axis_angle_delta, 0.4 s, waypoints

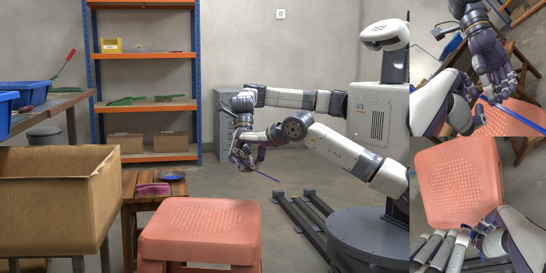R 592 -7 575, -2 91 -42, 37 -38 -84, 0, tips 14 41 123, 20 54 125, 4 52 125, -12 44 120, -27 50 109. L 616 2 588, 30 -32 -90, -32 85 -41, 7, tips 17 -31 107, 18 -63 108, 6 -43 74, -10 -40 66, -21 -39 59. Camera 1120 978 898, -36 -91 -20, -93 37 -1

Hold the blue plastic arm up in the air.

right position: 3.3 1.2 -0.9; thumb: 0.2 2.4 -1.1; index: -0.1 -1.9 -0.9; middle: 0.1 -1.0 -0.5; ring: 0.0 0.1 0.0; little: -0.1 0.1 0.0
left position: 3.7 0.5 -0.5; rotation: 0.77 -0.19 -0.60 10.9; gripper: 0.7; thumb: 0.0 0.0 0.0; index: 0.0 0.0 0.0; middle: 0.0 0.0 -0.1; ring: 0.0 0.0 0.0; little: 0.0 0.0 0.0
